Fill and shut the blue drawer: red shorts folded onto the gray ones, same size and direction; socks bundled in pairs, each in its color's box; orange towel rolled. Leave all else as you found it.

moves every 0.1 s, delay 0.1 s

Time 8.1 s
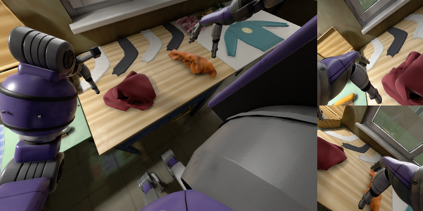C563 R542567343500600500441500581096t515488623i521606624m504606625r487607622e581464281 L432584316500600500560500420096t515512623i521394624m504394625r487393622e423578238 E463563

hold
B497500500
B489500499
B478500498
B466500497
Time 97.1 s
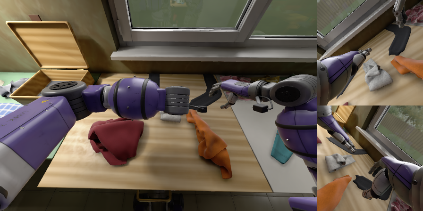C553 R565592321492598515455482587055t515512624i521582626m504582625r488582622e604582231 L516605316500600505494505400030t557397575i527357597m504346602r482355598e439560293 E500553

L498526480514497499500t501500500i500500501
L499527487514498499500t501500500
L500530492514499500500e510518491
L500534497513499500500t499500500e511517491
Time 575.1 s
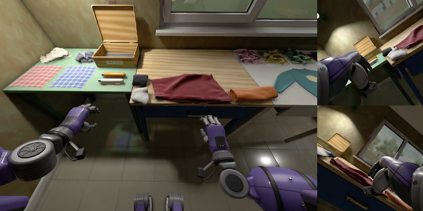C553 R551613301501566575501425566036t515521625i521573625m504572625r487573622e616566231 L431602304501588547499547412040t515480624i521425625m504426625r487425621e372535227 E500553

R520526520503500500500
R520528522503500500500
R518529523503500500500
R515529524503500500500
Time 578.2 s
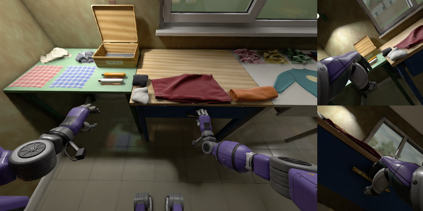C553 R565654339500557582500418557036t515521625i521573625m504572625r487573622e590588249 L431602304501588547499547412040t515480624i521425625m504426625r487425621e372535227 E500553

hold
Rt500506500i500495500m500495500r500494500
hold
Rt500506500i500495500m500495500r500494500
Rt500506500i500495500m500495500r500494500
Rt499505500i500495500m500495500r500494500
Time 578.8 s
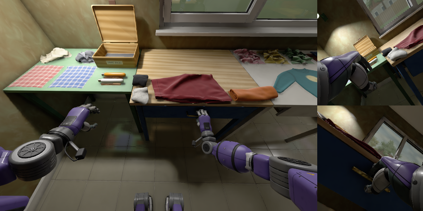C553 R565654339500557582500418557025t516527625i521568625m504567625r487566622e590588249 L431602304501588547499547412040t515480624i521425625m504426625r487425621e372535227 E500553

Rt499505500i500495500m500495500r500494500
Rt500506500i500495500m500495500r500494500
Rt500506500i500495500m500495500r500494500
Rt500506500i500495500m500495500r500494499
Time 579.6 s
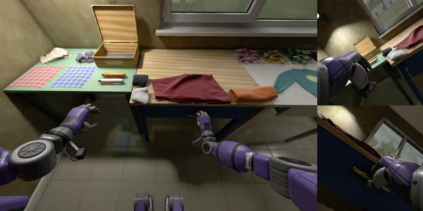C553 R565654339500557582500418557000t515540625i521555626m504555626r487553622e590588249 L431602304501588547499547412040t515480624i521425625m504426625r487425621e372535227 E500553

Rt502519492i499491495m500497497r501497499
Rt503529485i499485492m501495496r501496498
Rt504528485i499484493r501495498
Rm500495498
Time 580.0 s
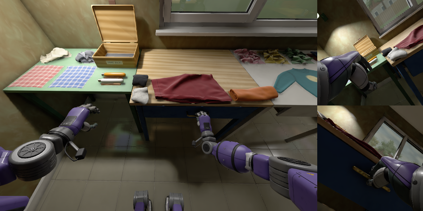C553 R565654339500558582500418558000t515544624i522553625m504551623r488552622e590589248 L431602304501588547499547412040t515480624i521425625m504426625r487425621e372535227 E500553

Rt503525487i496485493 B496500500
B486500500
Ri497484492r500496498 B472500500
Rr500495498 B459500500
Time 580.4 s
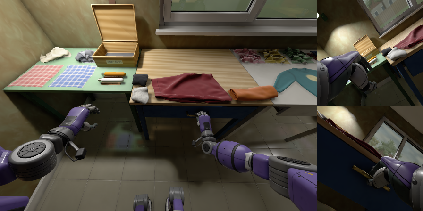C553 R565654339500558582500418558000t515546623i520553625m504549623r488552621e590588247 L431602304501588547499547412040t515480624i521425625m504426625r487425621e372534225 E500553

Rt505527486i502484493r500496498 B447500500
Ri503483493 B442501500
B441501500
Rt503527486i498484493 B445501500
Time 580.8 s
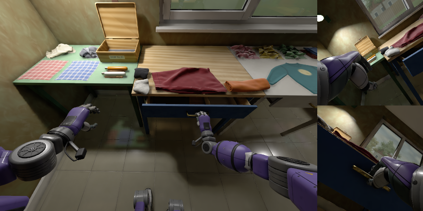C553 R564655339500558582500418558000t515546623i522553625m504549623r487551621e590589249 L431602304501588547499547412040t515480624i521425625m504426625r487425621e372535227 E500553

B452500500
B463500500
Ri494487494m501497498 B475500500
hold
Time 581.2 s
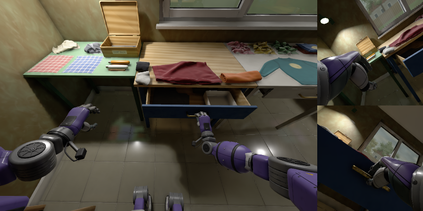C553 R565655339500558582500418558000t516545623i527552625m504548623r487551621e590589249 L431602305501588547499547412040t515480624i521425625m504426625r487425621e372535227 E500553

Ri495486494
Ri499485493
Rr501499500
Rt505527486i500484492
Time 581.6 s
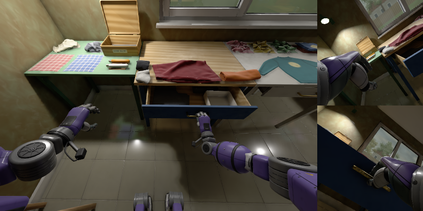C553 R564655339500557582500418557000t514545623i519553625m504549623r487549620e590589248 L431602304501588547499547412040t515480624i521425625m504426625r487425621e372535226 E500553

hold
Rr500498499
Ri503484493
hold
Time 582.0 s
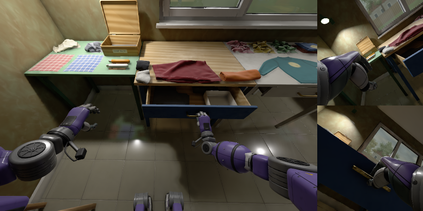C553 R564654339500557582500418557000t514545623i517553625m504548623r488550621e590589248 L431602304501588547499547412040t515480624i521425625m504426625r487425621e372535227 E500553

hold
R500500492
R500499484
R500499474
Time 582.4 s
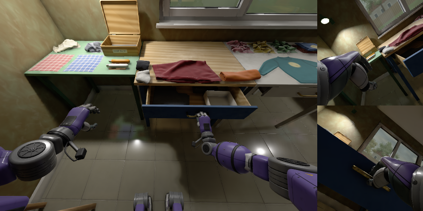C553 R564655338500557582500418557000t515545623i521553625m504548622r488550621e590589248 L431602304501588547499547412040t515480624i521425625m504426625r487425621e372535226 E500553

R500499468
R500499467
R500499467
R500498468
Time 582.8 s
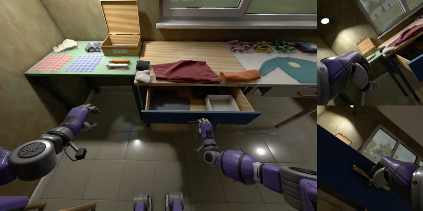C553 R564655326500557582500418557000t515545623i521553625m504548622r488550621e594588242 L431602304501588547499547412040t515480624i521425625m504426625r487425621e372535227 E500553

R500498467i499484492
R500498467t505528485
R500498468500501500500t504528486
R501498473i501484493
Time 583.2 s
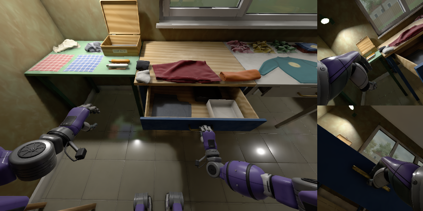C553 R564655313500557582500418557000t514545623i518553625m504548622r488550621e598587235 L431602304501588547499547412040t515480624i521425625m504426625r487425621e372535227 E500553

R501498479e506496494
R501498489
hold
hold
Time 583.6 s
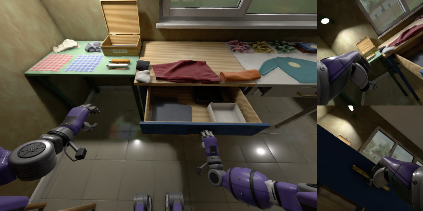C553 R564655307501557582501418557000t515545624i519553625m504548622r488550621e599586233 L431602304501588547499547412040t515480624i521425625m504426625r487425621e372535227 E500553

R501498492i500483492
R501498485
R501498481
R500498482t504528485
R500498488i497483491
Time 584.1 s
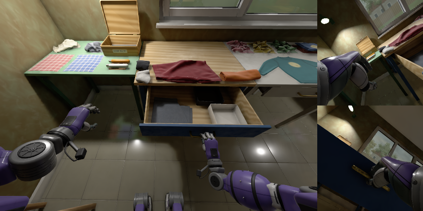C553 R564655303501557582501418557000t516545624i522552625m504548622r488551621e600586231 L431602304501588547499547412040t515480624i521425625m504426625r487425621e372535227 E500553

Rt504528485
Ri497483491
Rt505528485
R500498497
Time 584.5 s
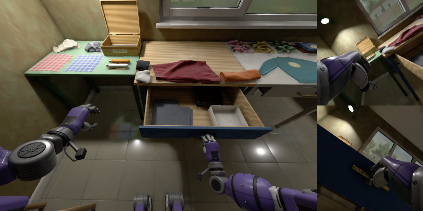C553 R564655301501557582501418557000t516545623i522552624m505548622r488550621e600586230 L431602304501588547499547412040t515480624i521425625m504426625r487425621e372535227 E500553

R501498492t504528485i499483492
R501498486
R501498482
R500498482
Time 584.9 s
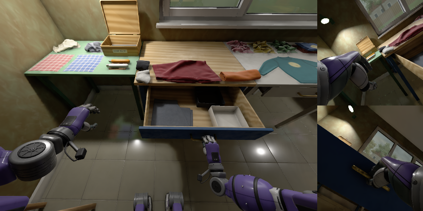C553 R564655299501557582501418557000t515545623i521553625m505548622r488551621e601586229 L431602304501588547499547412040t515480624i521425625m504426625r487425621e372535227 E500553

R500498488
R501498494t505528486
Rt505528485
Ri498482491
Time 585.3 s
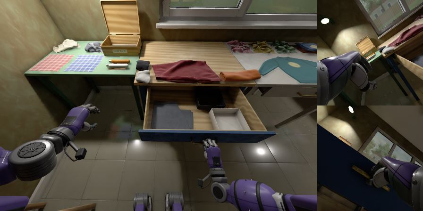C553 R564655295501557582501418557000t515545623i521553625m505548622r488550621e601586227 L431602304501588547499547412040t515480624i521425625m504426625r487425621e372535227 E500553

R501498496
R501498491t505528485
R500498486
R500498482t506528485i497481491
R501498482
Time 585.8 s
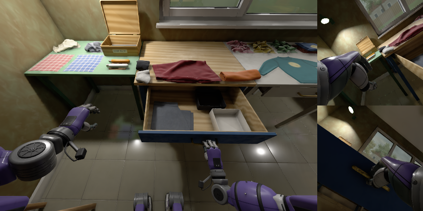C553 R564655292501557582501418557000t516545623i522552625m505548622r488551621e601586226 L431602304501588547499547412040t515480624i521425625m504426625r487425621e372535227 E500553

R501498487
hold
hold
Ri497481490
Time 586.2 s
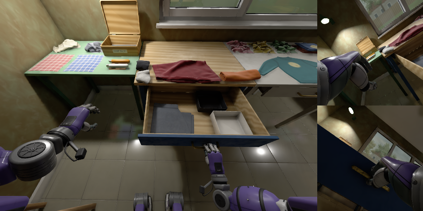C553 R564655288501557582501418557000t516545624i522552625m505548622r488550621e602585224 L431602304501588547499547412040t515480624i521425625m504426625r487425621e372535227 E500553

R500498496
R500498491t506529485
R500498485
R500498482r501498499
R501498482
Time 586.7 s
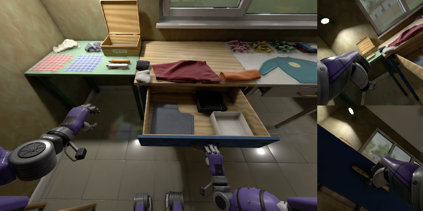C553 R564654286501557582501418557000t516545624i522552625m505548622r488550621e602585223 L431602304501588547499547412040t515480624i521425625m504426625r487425621e372535227 E500553

R500498485t503528485i498485493r500496498
R500498486
hold
Ri492486493r501495498
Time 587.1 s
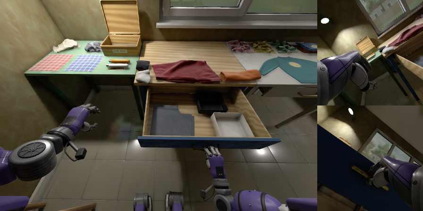C553 R564654284501557582501418557000t518546624i528553625m505549623r487552622e602585222 L431602304501588547499547412040t515480624i521425625m504426625r487425621e372535226 E500553

R498498487
R499498495
R499498502i496483493
R500497502
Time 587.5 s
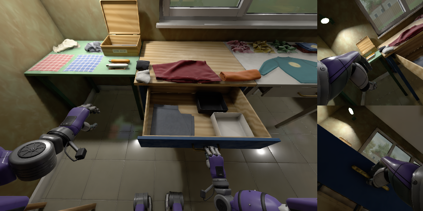C553 R564655285501557582501418557000t516546623i522554625m504549623r487553622e602585222 L431602304501588547499547412040t515480624i521425625m504426625r487425621e372535226 E500553

hold
R501498501i502483492r501497499
Rr500498499
R500498500t504522490i503486494m500498499r500499500
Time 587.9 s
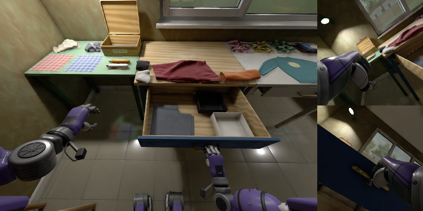C553 R564654286501557582501418557000t514545624i517553625m504548622r488550621e602585223 L431602304501588547499547412040t515480624i521425625m504426625r487425621e372535227 E500553

Rt501508497i501495499m500499500r499500500
Rt500499500i499501500m500501500r500501500
Ri498502500m500502500r500502500
Rt500500499i499503500m500503500r500503500
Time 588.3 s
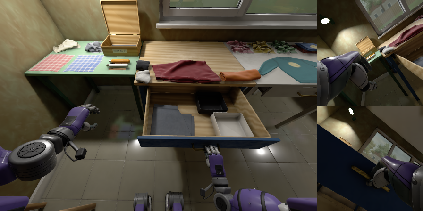C553 R564654286501557582501418557000t515542624i518553625m504548622r487550621e602585223 L431602304501588547499547412040t515480624i521425625m504426625r487425621e372535227 E500553

Rt499500499i499503500m500503500r500503500
Rt499496499i499506500m500507501r500507500
Rt500487500i501511500m500511502r501511500
Rt500481500i501513500m500515502r500514500
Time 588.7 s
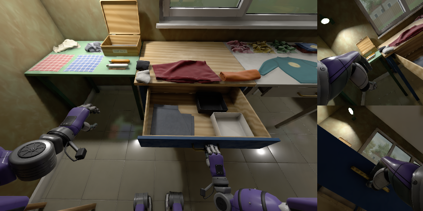C553 R564654286501557582501418557001t515539624i517558625m504552622r487555621e602585223 L431602304501588547499547412040t515480624i521425625m504426625r487425621e372535227 E500553

Ri501512500r500510500
Rt500492500i502507500m500510501r500510500
Rm500507501
Ri503503501
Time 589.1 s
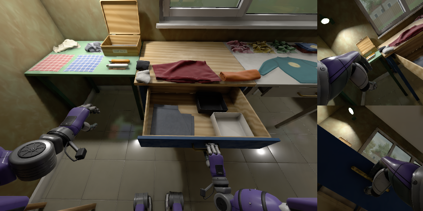C553 R564654286501557582501418557033t514521624i518571625m504568625r487570621e602585223 L431602304501588547499547412040t515480624i521425625m504426625r487425621e372535227 E500553

Ri502503501m500504501
Ri502503501
Rm500503500
Ri501503500m500503500
hold
Ri501504500
R500499500m499503500
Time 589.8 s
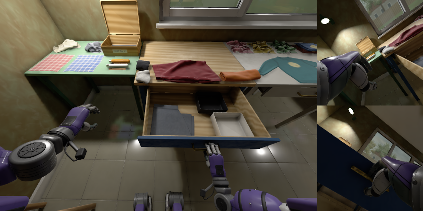C553 R564654286501557582501418557037t515520624i522573625m504573625r488574621e602585223 L431602304501588547499547412040t515480624i521425625m504426625r487425621e372535227 E500553

R500494492i500503501e504495501
R500488484
R500480478i499499500m500499500
R500472476i499498499m501498500
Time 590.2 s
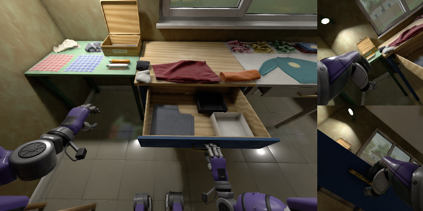C553 R564650281501557582501418557040t515520624i522576626m503575625r488574621e604583223 L431602305501588547499547412040t515480624i521425625m504426625r487425621e372535227 E500553

R501467482499500500500i499498499
R502465490497499500500
R508464502493499500500
R515466512489500500500
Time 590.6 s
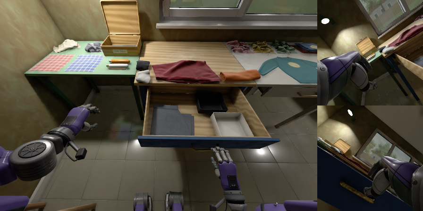C553 R565636274501561579501421561038t515520624i521574625m504574625r488574621e612573219 L431602305501588547499547412040t515480624i521425625m504426625r487425621e372535227 E500553

R519467520488500500500
R519468525487500500500
R513469527487500500500
R504472526487500500500
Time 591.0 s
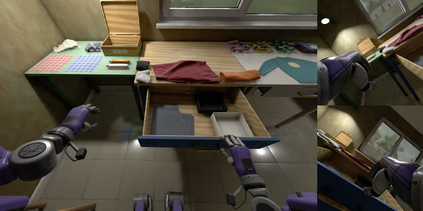C553 R572622283501575566501434575038t515520624i521574625m504573625r488574621e622551222 L431602305501588547499547412040t515480624i521425625m504426625r487425621e372535227 E500553

R500473527487500500500
R498474530487500500500
R496476532487500500500
R494477534486500500500
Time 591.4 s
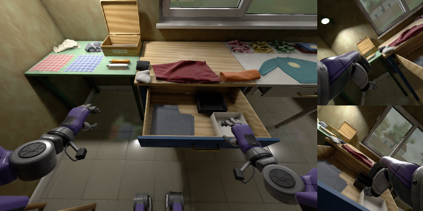C553 R572611295501587549501451587038t515520624i521574625m504573625r488574621e625536223 L431602305501588547499547412040t515480624i521425625m504426625r487425621e372535227 E500553

R492478537486500500500
R489479537487500501500
R490484531489500501500
R491490522492500500500
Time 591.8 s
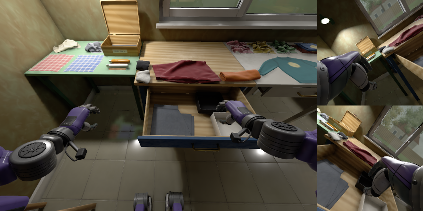C553 R568602310500595531501469595038t515520624i521574625m504573625r488574621e624537227 L431602305501588547499547412040t515480624i521425625m504426625r487425621e372535227 E500553

R495495512496500500500
hold
R500500500
hold
hold
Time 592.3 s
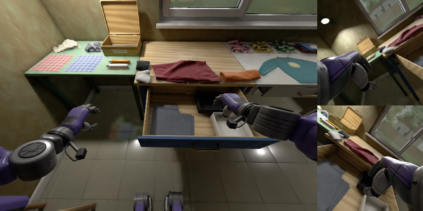C553 R567600314500597526501474597038t515520624i521574625m504573625r488574621e623541231 L431602305501588547499547412040t515480624i521425625m504426625r487425621e372535227 E500553

B501503500
B503508500
B505513500
B507518500
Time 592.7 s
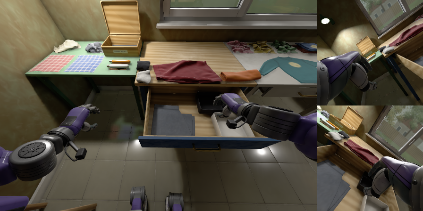C553 R566601314500596526501474596038t515520624i521574625m504573625r488574621e624541231 L430602305501588547499547412040t515480624i521425625m504426625r487425621e373535227 E500553

B509524500
B511527500
B512530500
B513533500
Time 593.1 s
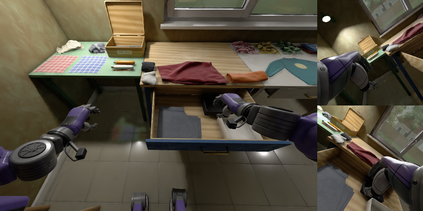C553 R567601314500597526501474596038t515520624i521574625m504573625r488574621e625541231 L431602305501588547499547412040t515480624i521425625m504426625r487425621e374535226 E500553

R500500500 B513535500
B514536500
B514535500
B513534500
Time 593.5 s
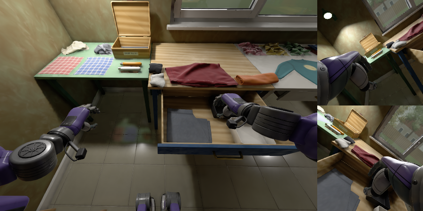C553 R567600314500597526501474597038t515520624i521574625m504573625r488574621e626541230 L431602305501588547499547412040t515480624i521425625m504426625r487425621e375535226 E500553

B513533500
B512531500
B511529500
B509524500
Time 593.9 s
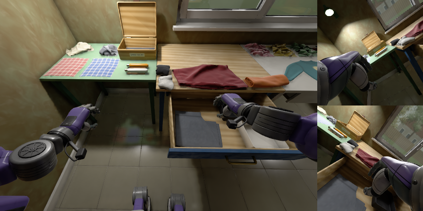C553 R567601314500597526501474597038t515520624i521574625m504573625r488574621e625541230 L431602305501588547499547412040t515480624i521425625m504426625r487425621e374535226 E500553

B507519500
B506514500
B504510500
hold
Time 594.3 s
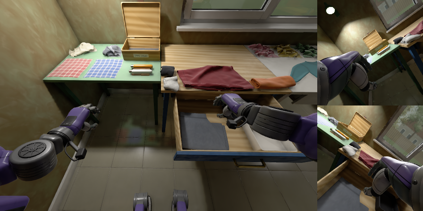C553 R567601314500597526501474597038t515520624i521574625m504573625r488574621e624541231 L431602305501588547499547412040t515480624i521425625m504426625r487425621e373535227 E500553

hold
B500501500
hold
B502503500
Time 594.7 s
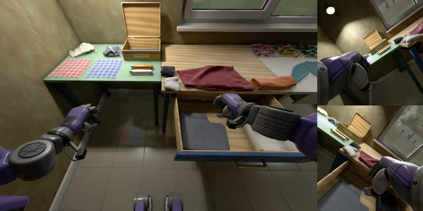C553 R567601314500597526501474596038t515520624i521574625m504573625r488574621e623541231 L430602305501588547499547412040t515480624i521425625m504426625r487425621e372535227 E500553

B502504500
B502505500
B502506500
B502506500
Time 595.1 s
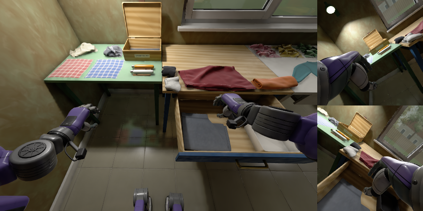C553 R567601314500597526501474597038t515520624i521574625m504573625r488574621e624541231 L430602305501588547499547412040t515480624i521425625m504426625r487425621e373535227 E500553

B503507500
B503507500
B503508500
B503509500
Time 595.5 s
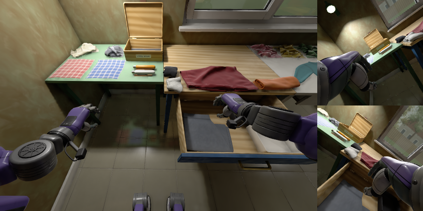C553 R567601314500597526501474597038t515520624i521574625m504573625r488574621e624541231 L431602305501588547499547412040t515480624i521425625m504426625r487425621e373535227 E500553

B503509500
B504509500
B504509500
B504510500
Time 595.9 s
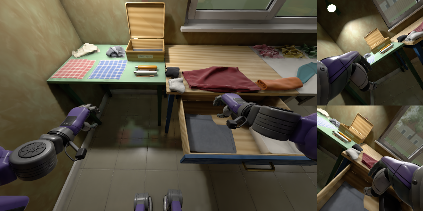C553 R567601314500597526501474597038t515520624i521574625m504573625r488574621e624541231 L431602305501588547499547412040t515480624i521425625m504426625r487425621e373535227 E500553

B504510500
B504510500
B503510500
B503510500
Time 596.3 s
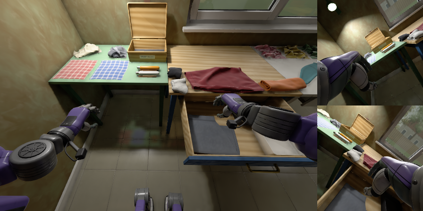C553 R567601314500597526501474597038t515520624i521574625m504573625r488574621e624541231 L431602305501588547499547412040t515480624i521425625m504426625r487425621e373535227 E500553

B504509500
B504509500
B504509500
B503509500
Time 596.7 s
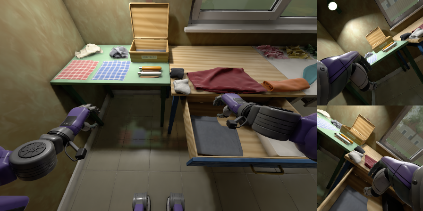C553 R567601314500597526501474597038t515520624i521574625m504573625r488574621e624541231 L431602304501588547499547412040t515480624i521425625m504426625r487425621e373535227 E500553

B503509500
B503508500
B503507500
B503507500
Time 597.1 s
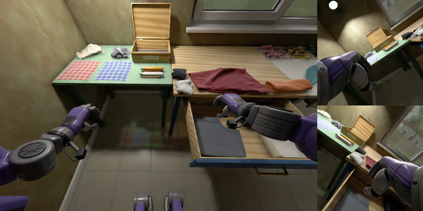C553 R567600314500597526501474597038t515520624i521574625m504573625r488574621e624541231 L431602305501588547499547412040t515480624i521425625m504426625r487425621e373535227 E500553

B502506500
B502505500
B502504500
B501504500
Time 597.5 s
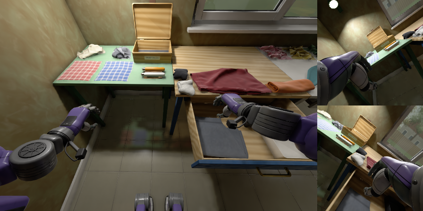C553 R567600314500597526501474597038t515520624i521574625m504573625r488574621e624541231 L431602305501588547499547412040t515480624i521425625m504426625r487425621e373535227 E500553

B501503500
B501502500
hold
hold
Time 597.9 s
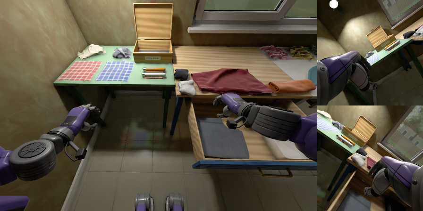C553 R567601314500597526501474597038t515520624i521574625m504573625r488574621e624541231 L431602305501588547499547412040t515480624i521425625m504426625r487425621e373535227 E500553

hold
hold
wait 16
B503500500
B514501500
